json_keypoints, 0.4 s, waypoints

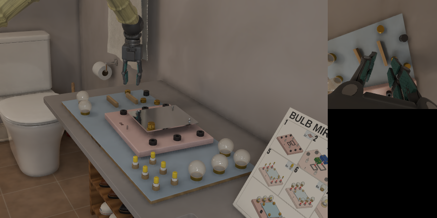R 853 -36 111, 0 0 -100, 70 -71 0, 40. Camera -125 -1363 652, 61 70 -38, 76 -65 4
{"arm": {"points": [854.0, -36.5, 230.8, 832.3, -15.0, 111.0, 874.6, -57.9, 110.7]}}

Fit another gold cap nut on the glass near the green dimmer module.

{"arm": {"points": [892.1, 42.8, 190.2, 865.8, 58.1, 70.3, 917.8, 27.7, 70.1]}}
